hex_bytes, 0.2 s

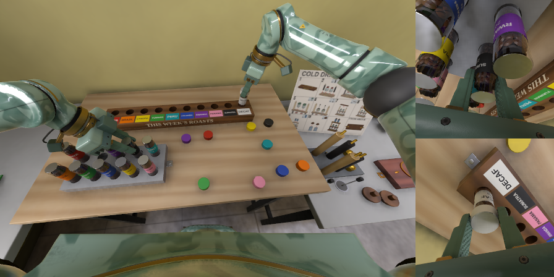R 146 341 454, -16 98 8, -41 1 -91, 36. L -237 364 221, 41 90 12, -27 0 96, 29. Base. Head 0 56. Camera 452, 0 83 56, 100 0 0

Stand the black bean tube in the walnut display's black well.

7F77FE7EC800800800C05800800800800800800D36800800800800800
